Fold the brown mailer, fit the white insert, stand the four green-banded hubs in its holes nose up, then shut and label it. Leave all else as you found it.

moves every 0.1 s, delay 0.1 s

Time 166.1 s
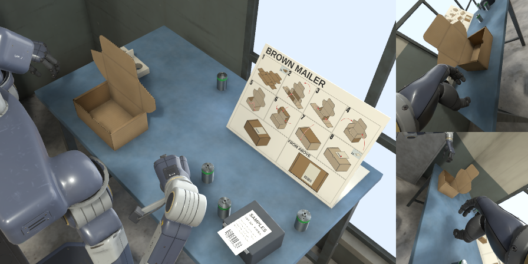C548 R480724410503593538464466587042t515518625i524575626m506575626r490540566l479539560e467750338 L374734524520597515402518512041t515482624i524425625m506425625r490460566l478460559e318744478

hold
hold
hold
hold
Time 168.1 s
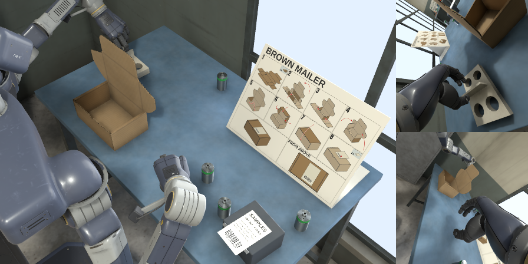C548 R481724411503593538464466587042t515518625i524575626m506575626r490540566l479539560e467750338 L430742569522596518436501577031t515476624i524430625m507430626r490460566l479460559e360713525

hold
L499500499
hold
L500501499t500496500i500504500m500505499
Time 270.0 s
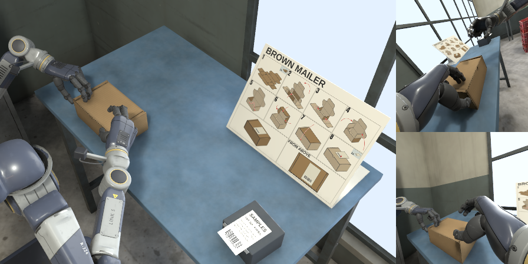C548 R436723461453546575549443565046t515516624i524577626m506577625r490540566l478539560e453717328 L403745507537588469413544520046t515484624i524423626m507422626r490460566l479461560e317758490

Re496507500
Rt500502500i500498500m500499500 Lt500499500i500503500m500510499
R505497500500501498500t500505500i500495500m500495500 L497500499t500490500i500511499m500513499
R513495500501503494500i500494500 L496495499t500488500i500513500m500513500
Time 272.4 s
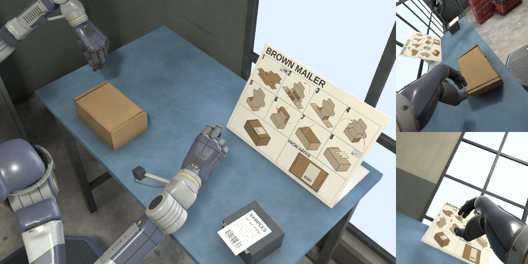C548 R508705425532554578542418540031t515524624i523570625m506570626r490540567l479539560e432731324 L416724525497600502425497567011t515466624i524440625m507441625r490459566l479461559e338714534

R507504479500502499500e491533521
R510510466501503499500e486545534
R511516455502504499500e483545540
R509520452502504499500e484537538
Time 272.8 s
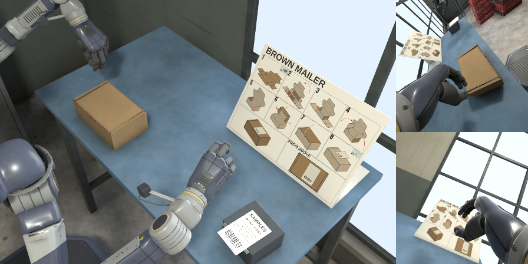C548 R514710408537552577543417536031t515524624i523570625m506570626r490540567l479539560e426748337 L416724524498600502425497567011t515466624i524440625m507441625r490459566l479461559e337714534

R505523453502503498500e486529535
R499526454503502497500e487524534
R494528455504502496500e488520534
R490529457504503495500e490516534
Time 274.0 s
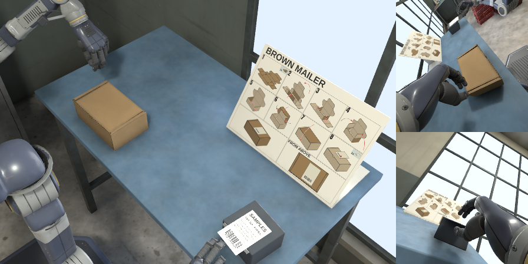C548 R511746375552535578531407521031t515524624i523570625m506570626r490540567l479539560e419765372 L416724525498600502425497567011t515466624i524440625m507441625r490459566l479461559e338714534

R507500504
hold
hold
hold
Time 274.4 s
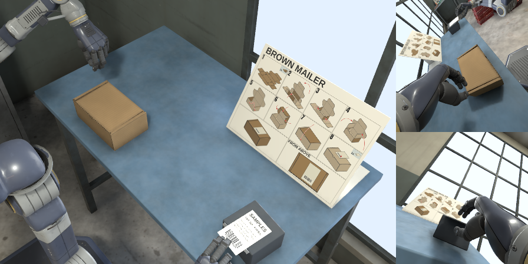C548 R513746376552535578532407521031t515524624i523570625m506570626r490540567l479539560e420765371 L416724524498600502425497567011t515466624i524440625m507441625r490459566l479461559e338714534

R499500500
hold
hold
L498500500
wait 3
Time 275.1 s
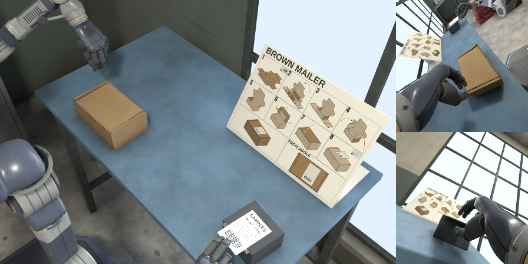C548 R513746376552535578532407521031t515524624i523570625m506570626r490540567l479539560e420765372 L416724525498600502425497567011t515466624i524440625m507441625r490459566l479461559e337714534

R505498503500501499500t500505500i500496500m500494500
R510497507
R510498508500500499500t500505500i500496500m500494500
R508499506t500504500i500496500m500494500
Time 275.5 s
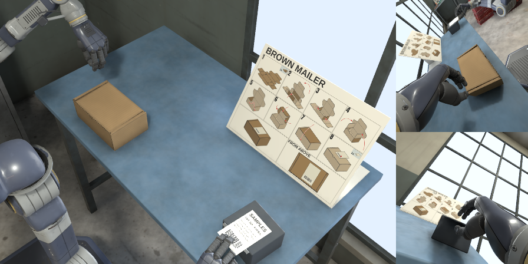C548 R517746379553535577531407521021t515529624i523565625m506564626r490540567l479539560e421765371 L416725525498600502425497567011t515466624i524440625m507441625r490459566l479461559e337714534

R505499503t500504500i500496500m500494500
R502500501t500504500i500496500m500494499
Rt500504500i500496500m500494499
R500499500t499504500i500496500m500495500
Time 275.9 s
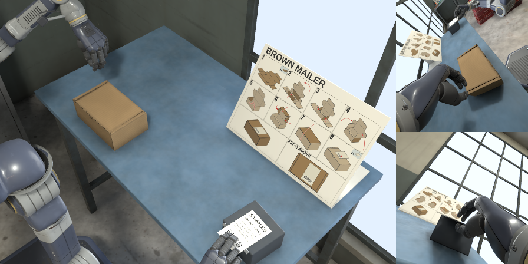C548 R518746380553535577530407521011t516533624i523561625m506557625r490540567l479539560e422765371 L416724525498600502425497567011t515466624i524440625m507441625r490459566l479461559e337714534

Rt499504500i500496500m500496500
Rt500505500i500495500m501500500
R499500500t500505500i500495500m500501500
Rt500505500i500495500
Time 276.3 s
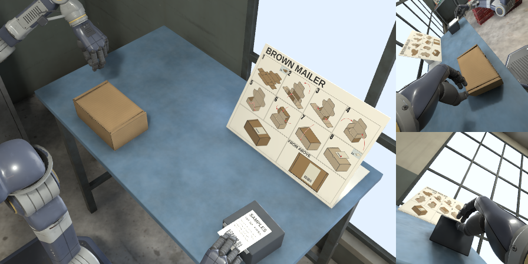C548 R518746380553535577531407521001t515539625i523555625m506555625r490540567l479539560e422765371 L416724525498600502425497567011t515466624i524440625m507441625r490459566l479461559e337714534

Rt500505500i500495500
Rt501505498i500498499m500496498r500500499l500500499
Rt501511495i499496497m500492496r500500497l500500497
Rt502516492i498494496m499490495
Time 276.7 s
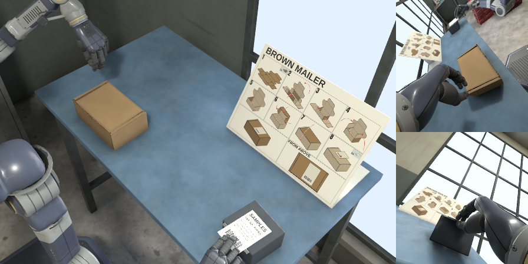C548 R518746380553535577530407521000t515541624i524553625m507555625r490540565l479539559e422765371 L416724525498600502425497567011t515466624i524440625m507441625r490459566l479461559e337714534

Rt502515494i498493497m499491496r500500497l501500497
Rr500500497l501501498
Rr500500497l501501498
Rr500500497l500500498
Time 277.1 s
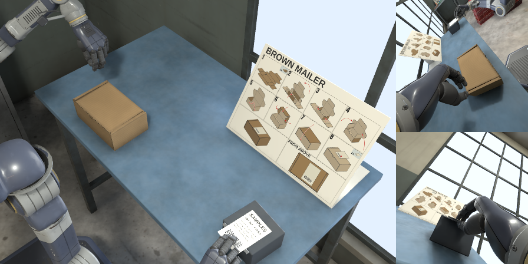C548 R518746380553535577530407521000t515542624i523553625m506554625r490540561l479540555e422765371 L416724525498600502425497567011t515466624i524440625m507441625r490459566l479461559e337714534

Rr500500497l500500498
hold
Rr500501497l500501498
R499497499
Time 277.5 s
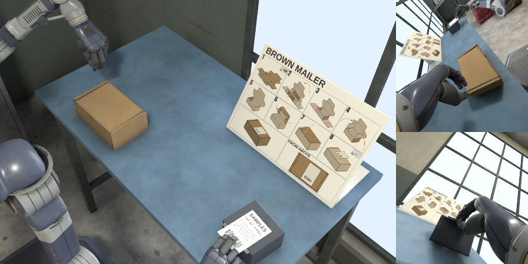C548 R518746380553535577530407521000t515542624i523553625m506554625r490540558l479541553e422765371 L416724525498600502425497567011t515466624i524440625m507441625r490459566l479461559e337714534

R500492499
R500486500r499501499l500501499
R500481500
R501477501
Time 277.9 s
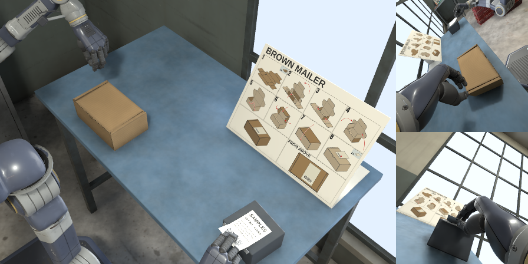C548 R519741380553535577531407521000t515542623i523553625m506553625r490541557l478542552e423764370 L416725525498600502425497567011t515466624i524440625m507441625r490459566l479461559e337714534

R502474503r500502499l500500499
R501472508
R498471513
R496474514
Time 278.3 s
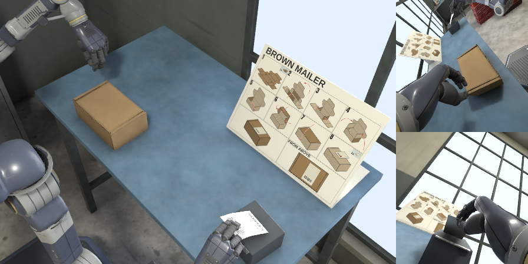C548 R519729383553535577531407521000t515542623i523553625m506553625r490543556l478542551e424764369 L416724525498600502425497567011t515466624i524440625m507441625r490459566l479461559e337714534

R496481511
R498490506
hold
R499499500
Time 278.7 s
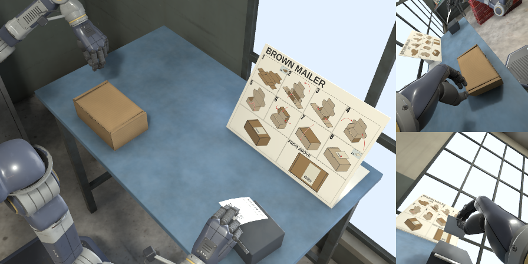C548 R519724387553535577531407521000t515542623i523553625m506553625r490543556l478542551e424764369 L416724525498600502425497567011t515466624i524440625m507441625r490459566l479461559e337714534

hold
B499500500
B492503500
B479508500
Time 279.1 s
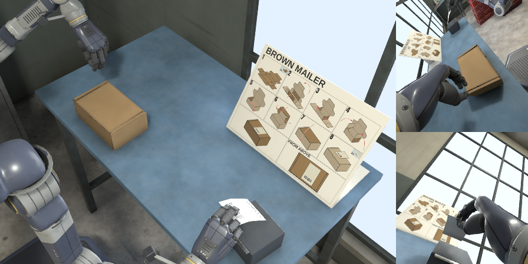C548 R518724387553535577531407521000t515542623i523553625m506553625r490543556l478542551e423764369 L416725524497600502425497567011t515466624i524440625m507441625r490459566l479461559e336714533

B464514499
B454517499
B449519500
B450519500
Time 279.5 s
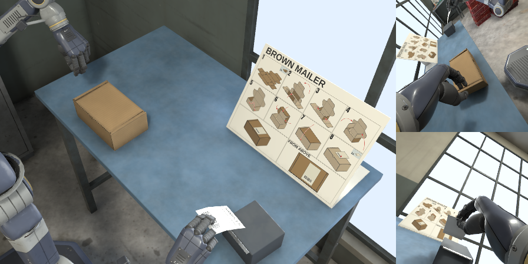C548 R498723378553534577530407521000t515542623i523553625m506553625r490543556l478542551e405764362 L396724516498600502425497567011t515466624i524440625m507441625r490459566l479461559e317714526

B456517499
B467512499
B482507500
hold
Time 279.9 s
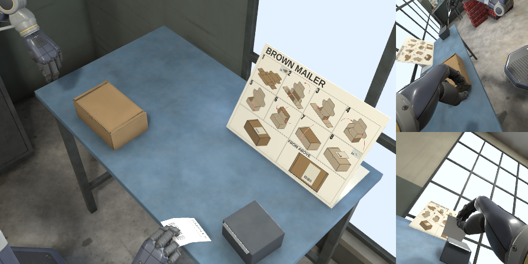C548 R483723372553534577530407521000t515542623i523553625m506553625r490543556l478542551e390764356 L381724511498600502426497567011t515466624i524440625m507441625r490459566l479461559e303714520

hold
Rt501513495i498492497
hold
hold
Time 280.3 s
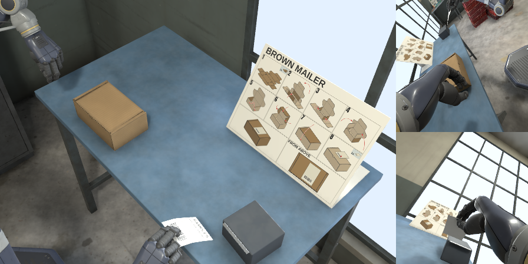C548 R485724373553535577531407521000t515542623i523553625m506553625r490543556l478542551e390764356 L383725511497600502426497567011t515466624i524440625m507441625r490459566l479461559e303714520

hold
hold
hold
R495499509 L504500501
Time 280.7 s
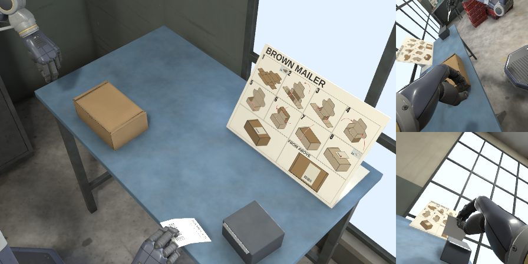C548 R484724373553535577531407521000t515542623i523553625m506553625r490543556l478542551e390764356 L382725511498600502426497567011t515466624i524440625m507441625r490459566l479461559e303714520

R488499520 L508499502
R482499532501499501500 L509499503
R479500541 L509500504
R477500546501498501500 L512501505
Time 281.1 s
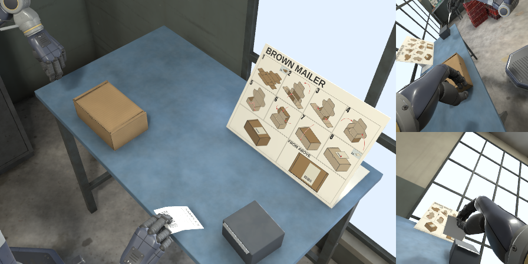C548 R477724386552535578531407520000t515542623i523553625m506553625r490543556l478542551e382766363 L386724512497600502426497567011t515466624i524440625m507441625r490459566l479461559e307713521

R476499546502498501500 L514500505
R476499545 L517500506
R476500545501499500500 L519499507
R477500546501498500500 L520499507
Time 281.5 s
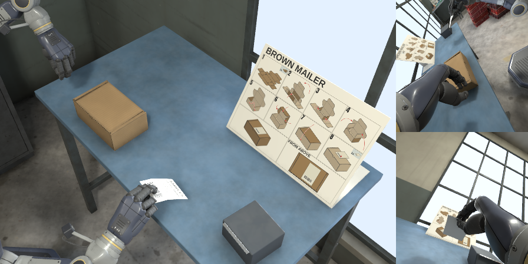C548 R466724410550534580532407519000t515542623i523553625m506553625r490543556l478542551e369767372 L395725516497600502426497567011t515466624i524440625m507441625r490459566l479461559e313711521

R477499546501498501500 L520500507
R476499545501498501500 L520500507
R476500545502499501500 L520499507e517488499
R477500545502499501500 L520498508
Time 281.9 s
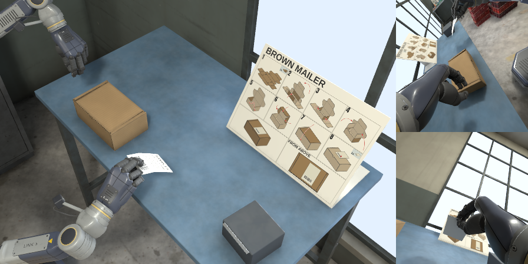C548 R457724428548533581533407518000t515542623i523553625m506553625r490543556l478542551e358765375 L403725519497600502426497567011t515466624i524440625m507441625r490459566l479461559e321707520

R477500545501498501500e485497500 L519499508
R477500545501498501500 L517499506
R478499545502498501500 L515499506
R477499545502498501500 L513499505
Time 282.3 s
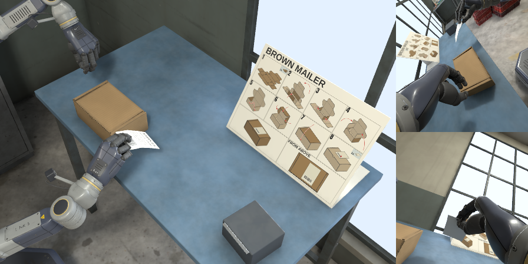C548 R447724449545532583534408518000t515542623i523553625m506553625r490543556l478542551e353764373 L411725523497600502426497567011t515466624i524440625m507441625r490459566l479461559e329703519

R477500544502498501500 L511499503
R478500543501498501500 L509499503
R480500540501499501500 L508499503
R481502536501499502500 L505499502
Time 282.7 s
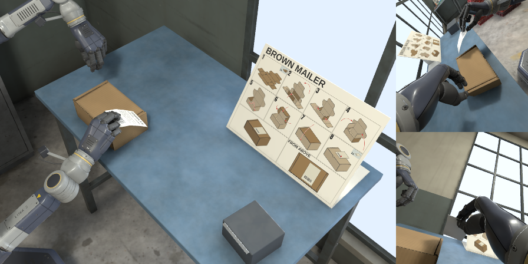C548 R438724468542532585536408517000t515542623i523553625m506553625r490543556l478542551e359765370 L415725525497600502426497567011t515466624i524440625m507441625r490459566l479461559e334700517

R480504532500499502500 L502499500
R479504530499499501500
R477507530499499501500
R477511528498500502500
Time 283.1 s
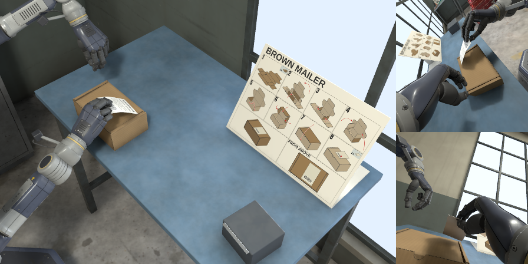C548 R429726482541534585538409518000t515542623i523553625m506553625r490543556l478542551e354764379 L416724525498600502426497567011t515466624i524440625m507441625r490459566l479461559e334700517

R482516518
R489518505t500512495
R495516498500499500500
R498511496
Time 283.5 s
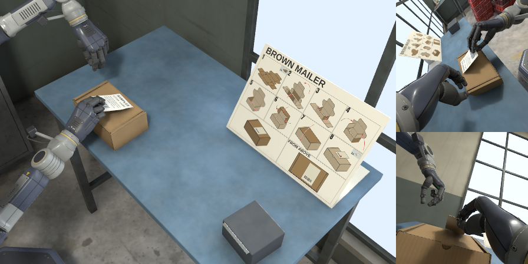C548 R424734487540535584539410519000t514542623i523553625m506553624r490543556l478542551e356764376 L416725525498600502426497567011t515466624i524440625m507441625r490459566l479461559e334700517

R499506497
hold
hold
hold
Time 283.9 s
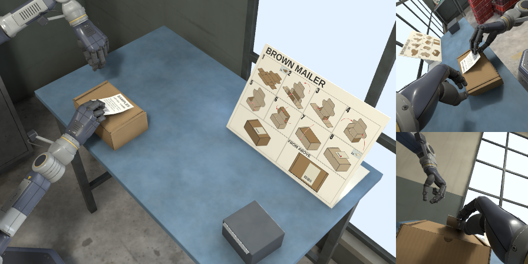C548 R424735487540536585539410520000t514542623i523552625m506553624r490543556l478542551e357765374 L416725525498600502426497567011t515466624i524440625m507441625r490459566l479461559e334700517

hold
hold
R500499498 L500499498
R500499497
hold
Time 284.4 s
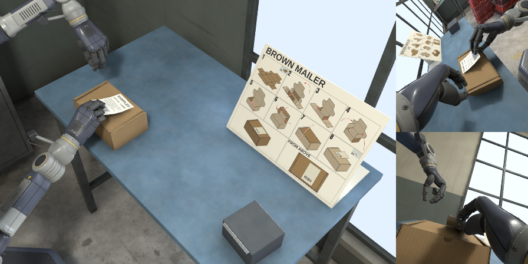C548 R424735487540536585539410520000t514542623i523552625m506553624r490543556l478542551e357765374 L416725525498600502426497567011t515466624i524440625m507441625r490459566l479461559e334700517

hold
L500499499
hold
R499500499 L501500497
R499501499 L504502493
R500503499500499500500 L508505487
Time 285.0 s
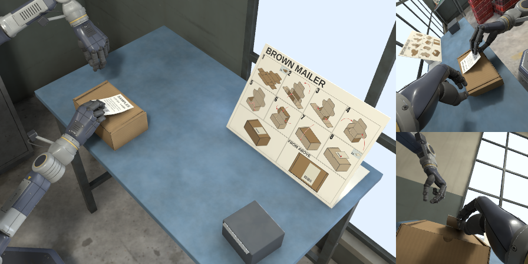C548 R424735487540536585539410520000t514542623i523552625m506553624r490543556l478542551e357765374 L417725524498600502426497567011t515466624i524440625m507441625r490459566l479461559e335700517

R500505500500498500500 L512509481
R500506499500498500500 L513509480
R499507498 L510507484500499500500e506501498
R498506498e505501495 L506504490e503499498
